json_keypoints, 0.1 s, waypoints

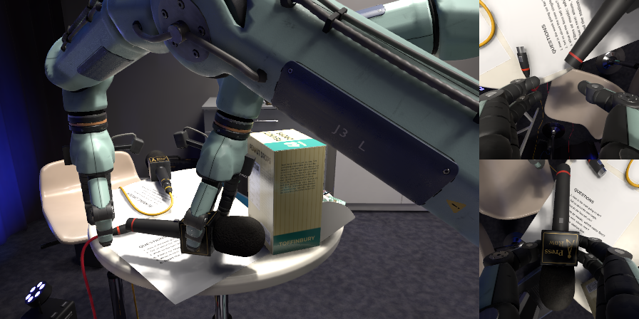R 550 399 993, 16 25 -96, 77 -63 -4, 51, tips 0 -37 176, 15 37 178, -15 37 178. L 661 554 984, 0 0 -100, -100 0 0, 67, tips 0 46 173, 15 -44 175, -15 -44 175. Camera 10 568 1296, 87 -39 -31, -41 -91 -2
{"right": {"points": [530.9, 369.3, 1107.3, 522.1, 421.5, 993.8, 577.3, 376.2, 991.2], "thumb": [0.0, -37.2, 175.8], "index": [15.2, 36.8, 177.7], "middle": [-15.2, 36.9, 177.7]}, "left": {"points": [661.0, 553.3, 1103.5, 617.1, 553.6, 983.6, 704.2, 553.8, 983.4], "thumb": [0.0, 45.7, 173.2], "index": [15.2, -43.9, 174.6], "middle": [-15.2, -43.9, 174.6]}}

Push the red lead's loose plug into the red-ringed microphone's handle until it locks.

{"right": {"points": [455.0, 357.3, 1131.5, 446.9, 409.5, 1020.1, 490.6, 373.8, 1014.6], "thumb": [0.0, -6.3, 165.9], "index": [15.2, 11.7, 170.7], "middle": [-15.2, 11.8, 170.7]}, "left": {"points": [679.9, 543.0, 1109.0, 649.4, 543.3, 989.0, 709.8, 543.5, 988.9], "thumb": [0.0, 32.1, 158.7], "index": [15.2, -31.7, 159.8], "middle": [-15.2, -31.7, 159.8]}}
